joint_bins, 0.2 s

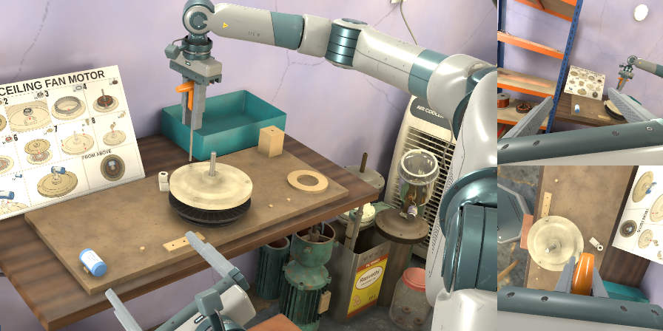R joints 81 48 -76 70 -98 95 -43, 708 -449 220, 0 0 -100, 89 -45 0, 23. L joints -6 20 16 144 -114 58 4, 502 202 307, 77 -63 -8, -55 -72 43, 128. Torso joints 760. Base. Camera 190 914 920, 23 -85 -48, -95 -31 10

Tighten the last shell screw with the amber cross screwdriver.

129 129 126 130 129 127 41 20 128 128 128 128 128 128 128 255 128 128 128 128
